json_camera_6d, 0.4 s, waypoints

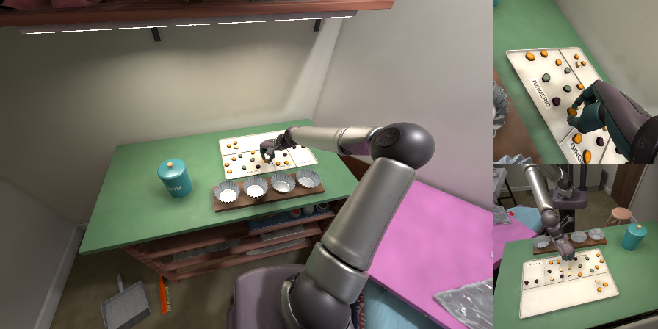R 94 -25 889, 0 67 74, -66 -56 51, 6, tips 15 30 124, 16 60 126, 6 44 67, -9 41 60, -21 41 54. Base. Camera 691, 0 -67 -74
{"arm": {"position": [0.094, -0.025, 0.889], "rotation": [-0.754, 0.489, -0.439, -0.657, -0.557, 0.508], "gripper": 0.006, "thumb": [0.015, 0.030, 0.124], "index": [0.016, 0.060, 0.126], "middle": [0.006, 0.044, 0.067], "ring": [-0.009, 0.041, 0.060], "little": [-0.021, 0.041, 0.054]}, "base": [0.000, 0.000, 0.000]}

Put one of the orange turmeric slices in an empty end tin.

{"arm": {"position": [0.033, -0.003, 0.814], "rotation": [-0.683, 0.544, -0.488, -0.730, -0.505, 0.460], "gripper": 0.000, "thumb": [0.015, 0.037, 0.123], "index": [0.016, 0.053, 0.124], "middle": [0.006, 0.044, 0.067], "ring": [-0.010, 0.041, 0.059], "little": [-0.021, 0.041, 0.053]}, "base": [-0.001, 0.000, 0.000]}
